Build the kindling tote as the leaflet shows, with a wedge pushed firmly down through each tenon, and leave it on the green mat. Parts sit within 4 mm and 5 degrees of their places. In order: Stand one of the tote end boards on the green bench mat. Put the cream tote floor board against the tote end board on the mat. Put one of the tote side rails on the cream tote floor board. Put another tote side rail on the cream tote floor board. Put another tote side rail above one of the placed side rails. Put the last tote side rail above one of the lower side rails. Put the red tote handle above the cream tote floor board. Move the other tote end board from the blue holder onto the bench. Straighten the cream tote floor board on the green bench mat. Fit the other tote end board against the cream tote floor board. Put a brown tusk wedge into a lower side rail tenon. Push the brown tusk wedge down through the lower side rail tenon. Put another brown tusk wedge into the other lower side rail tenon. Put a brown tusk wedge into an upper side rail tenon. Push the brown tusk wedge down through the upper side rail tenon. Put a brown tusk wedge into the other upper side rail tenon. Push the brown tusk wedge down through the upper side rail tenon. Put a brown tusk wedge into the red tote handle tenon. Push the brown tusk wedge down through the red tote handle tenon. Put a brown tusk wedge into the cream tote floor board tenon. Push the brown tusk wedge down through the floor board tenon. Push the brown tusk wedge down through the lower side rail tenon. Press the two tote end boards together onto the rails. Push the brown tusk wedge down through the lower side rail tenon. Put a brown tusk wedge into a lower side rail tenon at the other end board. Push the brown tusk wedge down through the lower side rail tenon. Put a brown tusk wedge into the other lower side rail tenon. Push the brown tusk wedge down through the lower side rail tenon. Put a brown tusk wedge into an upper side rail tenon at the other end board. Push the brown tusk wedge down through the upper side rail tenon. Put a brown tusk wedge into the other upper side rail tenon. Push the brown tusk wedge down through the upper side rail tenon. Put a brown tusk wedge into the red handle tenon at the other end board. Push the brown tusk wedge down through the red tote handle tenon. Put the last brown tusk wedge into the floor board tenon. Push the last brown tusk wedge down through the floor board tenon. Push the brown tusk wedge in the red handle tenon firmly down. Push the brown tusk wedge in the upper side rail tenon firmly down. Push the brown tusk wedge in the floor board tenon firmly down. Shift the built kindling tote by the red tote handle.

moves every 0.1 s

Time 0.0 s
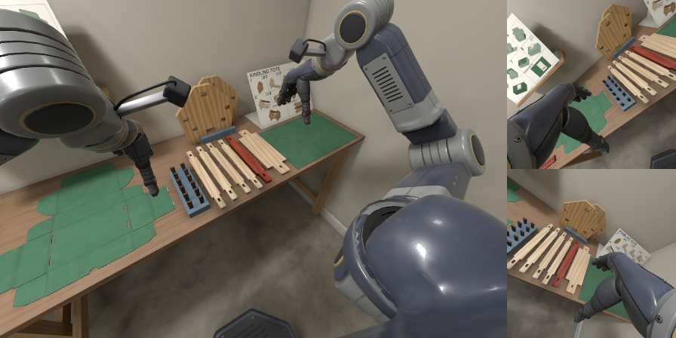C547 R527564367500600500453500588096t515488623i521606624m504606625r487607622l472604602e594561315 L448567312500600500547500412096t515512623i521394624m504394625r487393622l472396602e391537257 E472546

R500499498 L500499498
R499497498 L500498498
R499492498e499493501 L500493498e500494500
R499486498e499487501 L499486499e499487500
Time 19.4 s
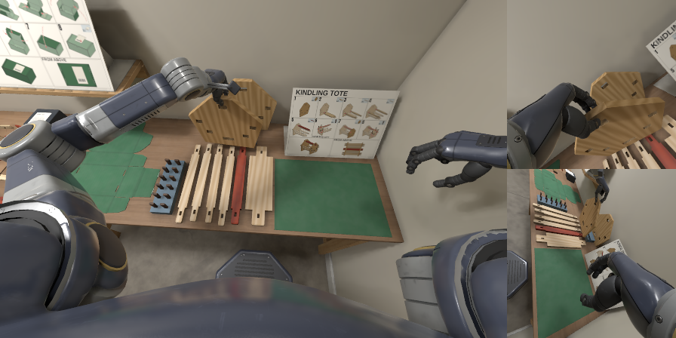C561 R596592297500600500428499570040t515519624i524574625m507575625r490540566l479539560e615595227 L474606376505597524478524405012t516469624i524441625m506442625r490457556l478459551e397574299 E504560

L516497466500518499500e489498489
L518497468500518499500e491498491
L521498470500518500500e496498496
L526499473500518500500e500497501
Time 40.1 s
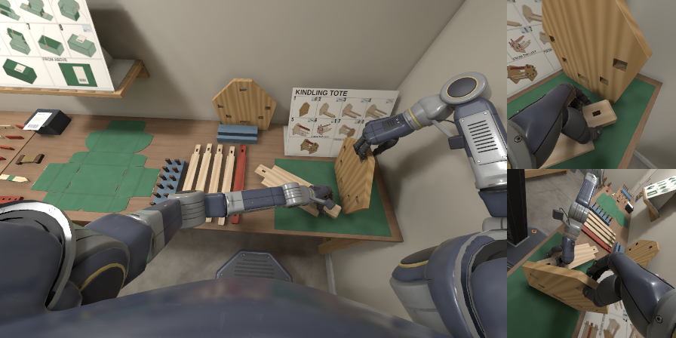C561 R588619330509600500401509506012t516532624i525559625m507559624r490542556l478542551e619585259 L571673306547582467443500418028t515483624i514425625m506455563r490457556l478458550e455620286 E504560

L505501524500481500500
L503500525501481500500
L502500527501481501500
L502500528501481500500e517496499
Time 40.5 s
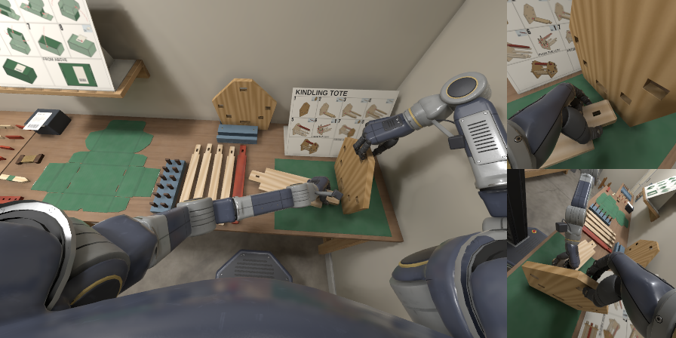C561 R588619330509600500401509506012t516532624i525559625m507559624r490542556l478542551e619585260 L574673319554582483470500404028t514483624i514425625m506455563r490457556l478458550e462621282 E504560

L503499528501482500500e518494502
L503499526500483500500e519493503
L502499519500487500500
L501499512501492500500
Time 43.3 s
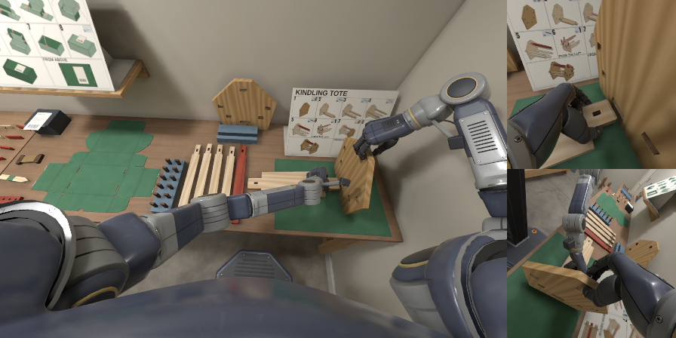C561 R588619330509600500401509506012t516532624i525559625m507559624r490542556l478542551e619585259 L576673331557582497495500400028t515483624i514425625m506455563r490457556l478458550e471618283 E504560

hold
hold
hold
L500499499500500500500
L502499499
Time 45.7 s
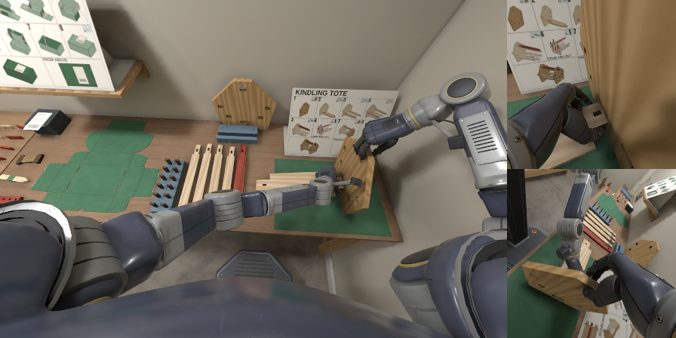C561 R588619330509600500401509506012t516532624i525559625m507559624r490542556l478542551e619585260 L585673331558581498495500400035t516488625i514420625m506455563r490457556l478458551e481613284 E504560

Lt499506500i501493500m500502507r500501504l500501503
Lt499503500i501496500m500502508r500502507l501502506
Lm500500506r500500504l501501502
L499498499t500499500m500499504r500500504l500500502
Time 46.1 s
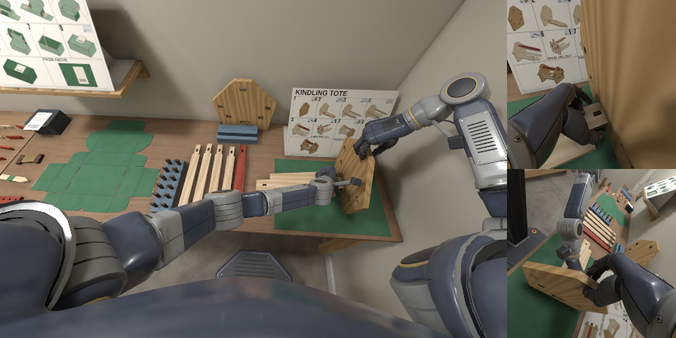C561 R588619330509600500401509506012t516532624i525559625m507559624r490542556l478542551e619585259 L585673331558581497495500400042t515493625i515415625m506457572r490459563l479461556e481613284 E504560

L497493499r500500502l500500502
L493487500r500500502
L483483501m500500501
L472482501r500501501l500500502
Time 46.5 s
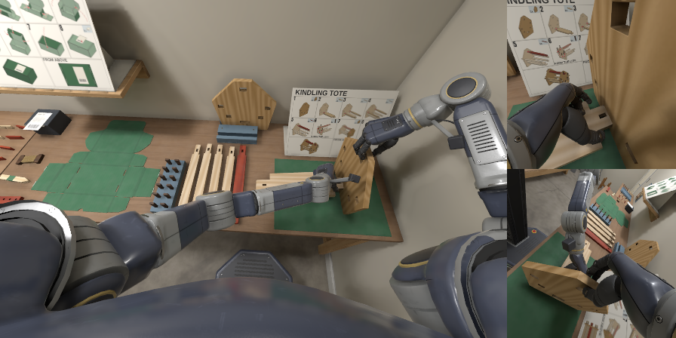C561 R588619330508600500401508506012t516532624i525559625m507559624r490542556l478542551e619585260 L581667331558581498495500400042t515492625i515415625m506456574r490459565l478461558e475615284 E504560

L462490501r500501501
L454499501r500501501l501500501e459519488
L451504501
L450505501
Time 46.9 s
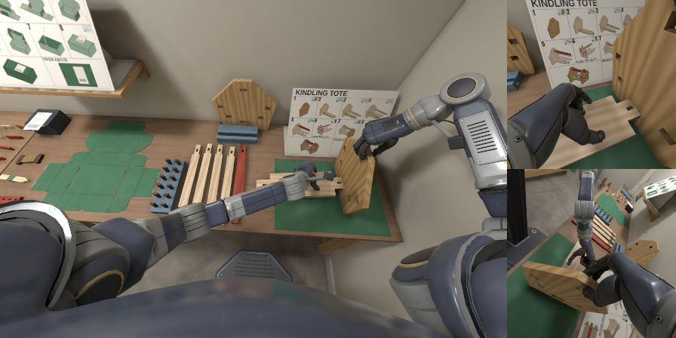C561 R588619330509600500401509506012t516532624i525559625m507559624r490542556l478542551e619585259 L562666331558581498495500400042t515492625i515415625m506456574r490460566l479461559e457624278 E504560

L450505501
L450505502
L450505502500500501500
L451505501
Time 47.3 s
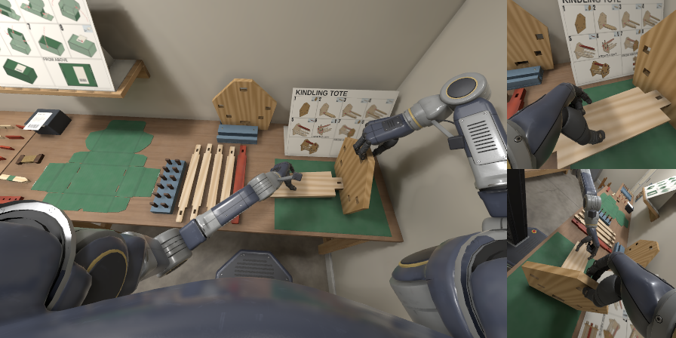C561 R588620330509600500401509506012t516532624i525559625m507559624r490542556l478542551e619585259 L537668333558582498495500400042t515492625i515415625m506456574r490460566l479461559e445630261 E504560

L451505501
L451506502
L454510502
L459513502
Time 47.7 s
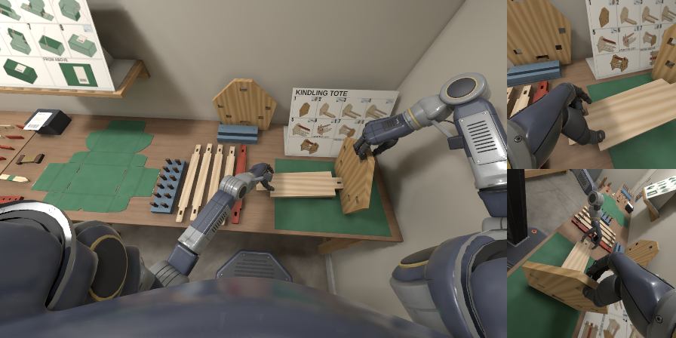C561 R588620330509600500401509506012t516532624i525559625m507559624r490542556l478542551e619585260 L516671333558582497496500400042t515492625i515415625m506456574r490460566l479461559e445631242 E504560

L470512501
L482510501
L492506500
hold
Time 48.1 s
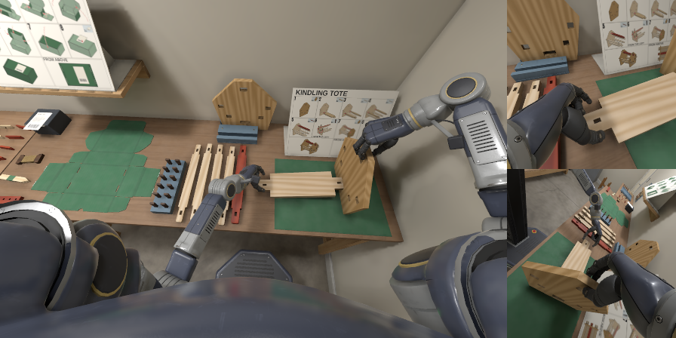C561 R588620330509600500401509506012t516532624i525559625m507559624r490542556l478542551e619585260 L509675334558582497495500400042t515492625i515415625m506456574r490460566l479461559e448631237 E504560

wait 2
L500502500
L500505499
L500509498
L500512497500499500500
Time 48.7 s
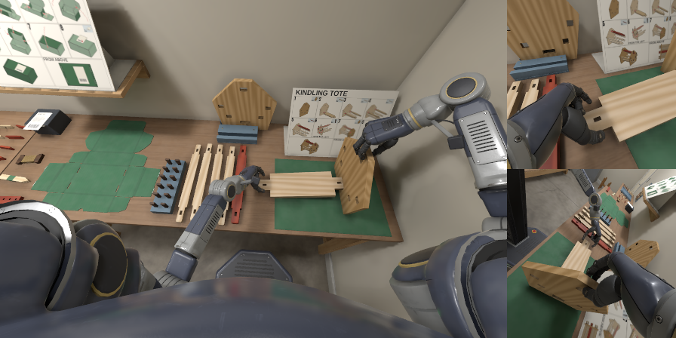C561 R588620330509600500401509506012t516532624i525559625m507559624r490542556l478542551e619585260 L509677334557582497495500400042t515492625i515415625m506456574r490460566l479461559e448631237 E504560

L500513497
L501513497501499500500
L501509498
L500506499
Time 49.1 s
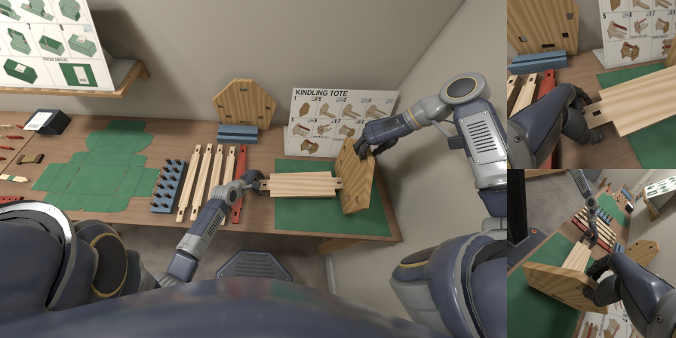C561 R588620330509600500401509506012t516532624i525559625m507559624r490542556l478542551e619585260 L509682333557582499497501400042t515492625i515415625m506456574r490460566l479461559e448631236 E504560

L500503499
hold
hold
Lt499497500i501504500
Li500505500
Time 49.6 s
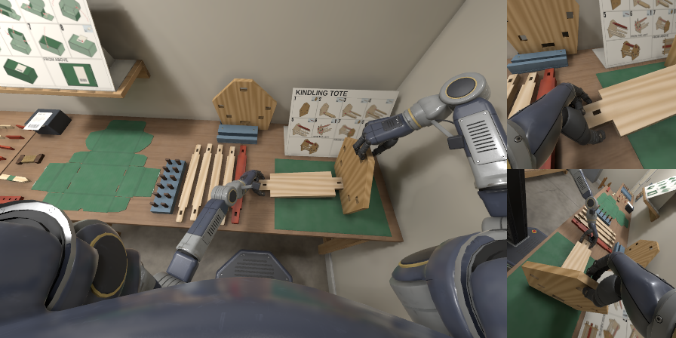C561 R588620330509600500401509506012t516532624i525559625m507559624r490542556l478542551e619585260 L509683333558582499497501400041t516492625i515415625m506456574r490460566l479461559e448631236 E504560

Lt499496500i500505500
Li500505500
Li500505500
Lt499496500i500505500
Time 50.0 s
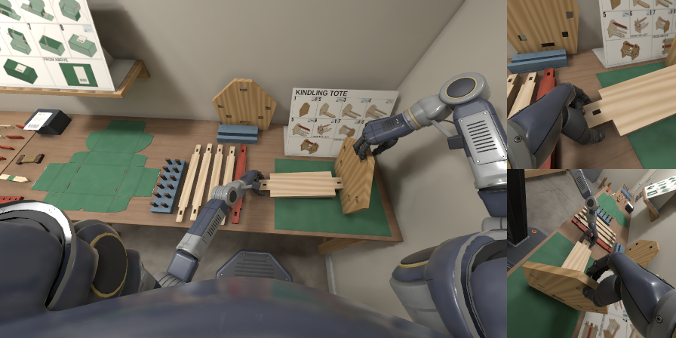C561 R588620330509600500401509506012t516532624i525559625m507559624r490542556l478542551e619585260 L509683333558582499497501400036t516491625i515422625m506456574r490460566l479461559e448631236 E504560

Li500501500
Lt498496500i500499500
Lt498495500
hold
L500501500
Lt498495500
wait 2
Lt498495499
Lt499494499i501506499
Lt500482497i502518497m500500497r500499498l500500498
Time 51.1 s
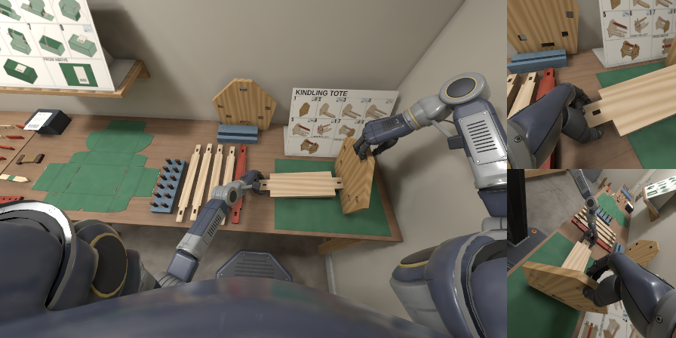C561 R588620330509600500401509506012t516532624i525559625m507559624r490542556l478542551e619585260 L509683333558582499497501400030t517485624i515423625m506456574r490460566l479461559e448631236 E504560

Lt500471493i503529493r500500497
L500500500t501466491i504531491m500500497r500500497l500500497
L500498501t501465490i504531490m500500497r500500497
R502507499 L501494501500500502500m500500497r500500497l501499498
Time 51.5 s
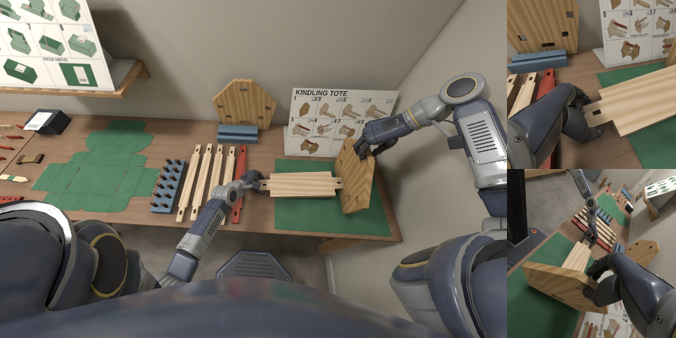C561 R588620330509600500401509506012t516532624i525559625m507559624r490542556l478542551e619585260 L509683333557582499497501400028t517484624i516425625m506456570r490460562l479460556e448631236 E504560

R504507498499500501500 L503488502500501504500m500500497r500500497l501499498
R507507498500500502500 L503483502500502505500i504532490m500500497r500500497l500499498
R509507498500500503500 L504481503500501506500
R510507498500500504500 L506482502500501506500t502466490m500500497r500499497l500500498
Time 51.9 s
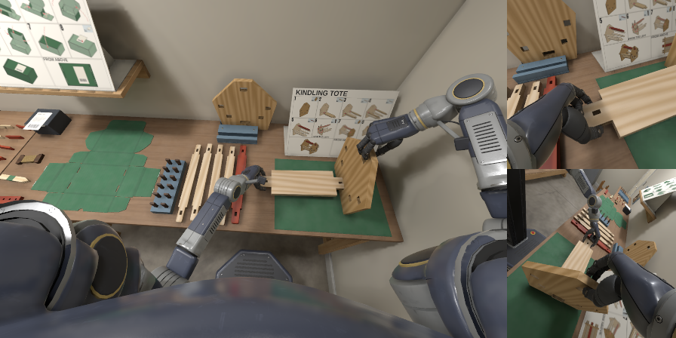C561 R591619330505600501400505506012t516532624i525559625m507559624r490542556l478542551e619586259 L511676334550587498495500400027t516483624i516425625m506456566r490460559l479459554e446631239 E504560

R510507498500500504500 L512486501500501504500
R509507498499499503500e501499498 L516491500500501502500m500500497l500499498
R507507499499499502500 L518495499500501501500
R504507499500500501500 L518498499500501501500m500499498r499499499l500499499
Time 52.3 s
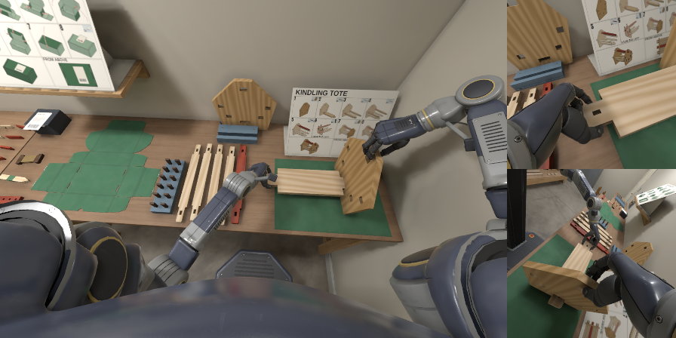C561 R594619330500600501400500505012t516532624i525559625m507559624r490542556l478542551e619585258 L517672334547588498495500400027t517483624i517425625m506456563r490459557l478458552e444631245 E504560

L513499499500501500500
R501507499 L508501499
R501507499499500500500 L504504499500501498500t503466490r500498499
L502506499500501497500
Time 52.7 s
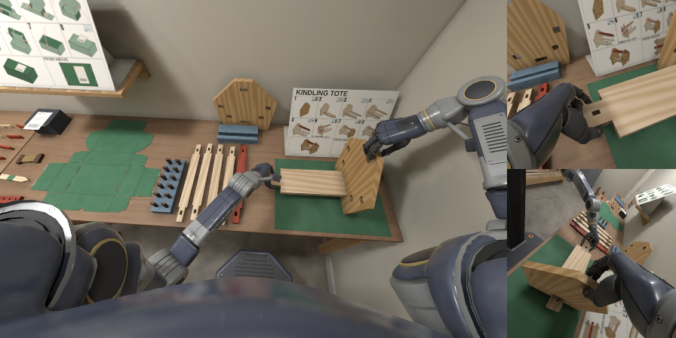C561 R595619330500600501400500506012t516532624i525559625m507559624r490542556l478542551e620585258 L520674334548588497494500400028t516483624i516425625m506455562r490457556l478458551e444631248 E504560

L502506499500501497500
L502505499500501497500
hold
hold
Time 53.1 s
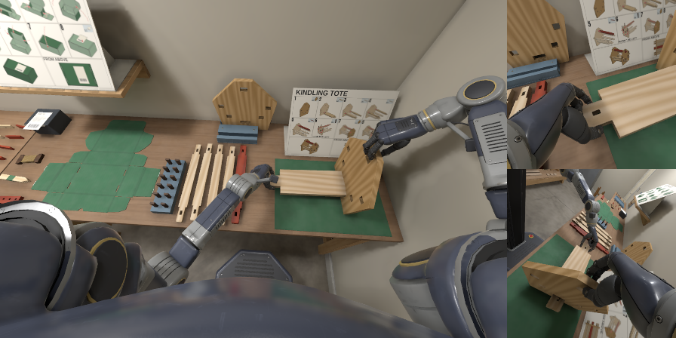C561 R595619330500600501400500506012t516532624i525559625m507559624r490542556l478542551e620585258 L520675334550586497494500400028t516483624i516425625m506455562r490457556l478458551e444631247 E504560

hold
R501506499
R501504499
R501502499 L503498498
R500499499
R499497498 L502498499t505466490i503532490
R498496498 L500498499
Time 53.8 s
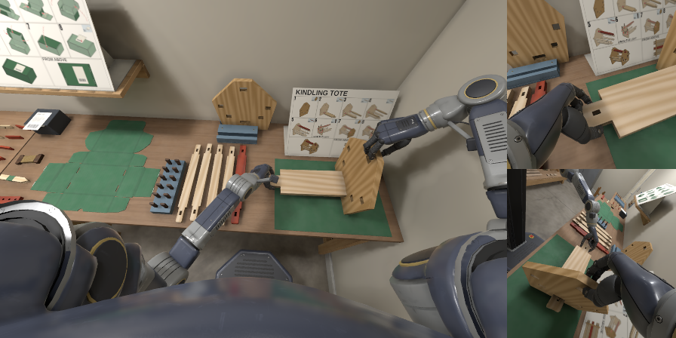C561 R594619329500600500400500506012t516532624i525559625m507559625r490542556l478542551e619585258 L519675334550586497494500400028t516483624i515425625m506455562r490457556l478458551e444631246 E504560

R496496498 L497498499
R493496498 L494498499
R493496498500501500500 L493499500
R493497498 L493500500499500500500
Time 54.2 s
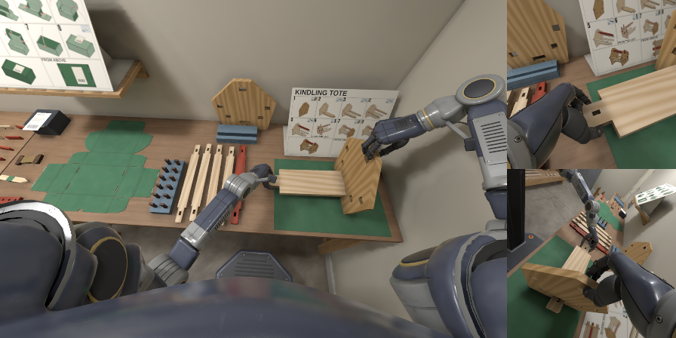C561 R592619329500600500400500506012t516532624i525559625m507559625r490542556l478542551e618585257 L518674334550586497493500400028t516483624i514425625m506455562r490457556l478458551e443631245 E504560

R495499498 L495501500
R497501498 L496501500
R498503499
R499506499 L498501499
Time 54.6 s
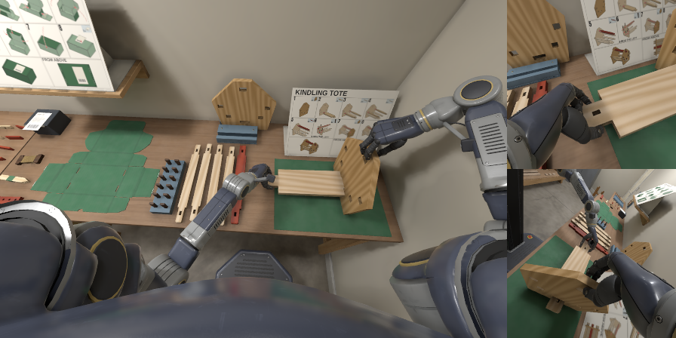C561 R591619329500600500400500506012t515532624i525559625m507560625r490542556l478542551e619586258 L517675334550586496493500400028t517483624i514425625m506455562r490457556l478458551e444631245 E504560

R499507499
hold
R500507499
L499500500
hold
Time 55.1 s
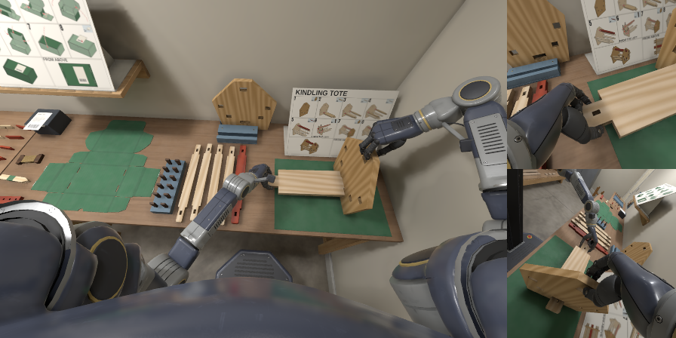C561 R591619330500600501400500506012t515532624i525559625m507559625r490542556l478542551e619586258 L517676334550586496493500400028t517483624i514425625m506455562r490457556l478458551e444631246 E504560

hold
R500505499
R500504499 L499498500
R499501499 L499497500
R499498498 L498496500
R499495498 L498496500500500500500t503466490
